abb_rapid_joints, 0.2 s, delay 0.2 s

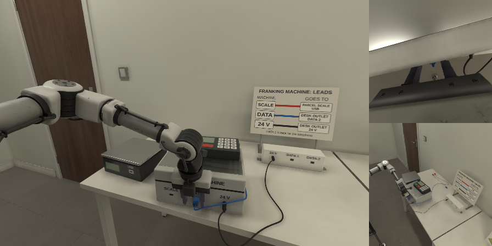R joints -3 97 108 110 -77 -71 -96, 587 -367 53, 21 -6 -98, -25 -97 1, 47. Torso joints 623. Base. Camera 132 -354 455, 96 2 -30, 1 -100 -2
MoveAbsJ [-2.8,97.2,107.6,110.0,-77.4,-71.5,-95.7], vmax, fine, tool0;
g_MoveTo 46.7;
Set_torso [622.6];
Set_base [0.0,0.0,0.0];

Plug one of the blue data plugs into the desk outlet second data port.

MoveAbsJ [-2.5,96.9,107.5,109.1,-77.5,-71.5,-95.3], vmax, fine, tool0;
g_MoveTo 29.7;
Set_base [-0.1,0.0,0.0];
